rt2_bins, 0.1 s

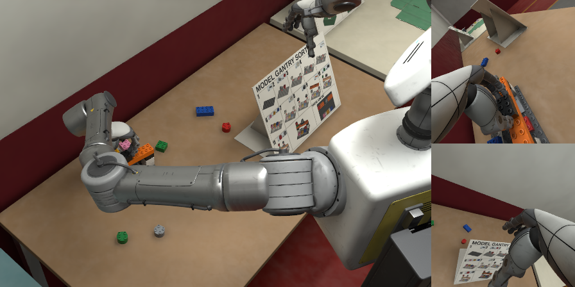R 560 -53 500, 0 0 -100, 100 0 0, 104, tips 9 -10 133, 25 112 135, 7 113 135, -11 113 131. L 647 431 108, -1 0 -100, -32 95 1, 41, tips 14 -22 134, 26 -79 135, 7 -79 135, -11 -47 60. Base. Camera -386 624 1306, 61 -30 -74, -37 -93 7

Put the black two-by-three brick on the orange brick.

0 128 128 128 128 128 128 0 128 128 128 128 128 128 128 128 128 128 128 128 129 128 128 128 128 128 191 128 128 128 128 128 128 128 128 128 128 128 128 128 128 128
